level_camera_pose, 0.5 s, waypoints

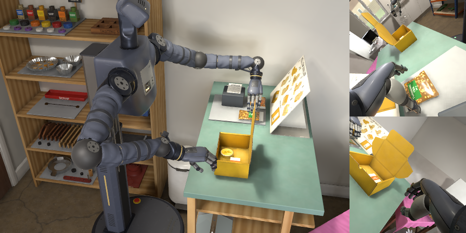R 104 968 1145, 42 91 6, 90 -42 14, 30, tips 15 24 124, 21 69 125, 4 69 125, -13 70 121, -27 71 109. L 380 1031 1720, -1 100 -1, 21 2 98, 96, tips 15 12 123, 21 -105 125, 4 -106 125, -13 -107 122, -28 -104 103. Base. Camera 1951, -1 54 84, 100 2 0
R526742536542591506590458514030t500500500i500500500m500500500r500500500l500500500 L595758680499600499521502598096t500500500i500500500m500500500r500500500l500500500 B500500500

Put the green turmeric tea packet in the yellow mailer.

Rt500499500 L595773680500600499521501598096i500499500l500499500
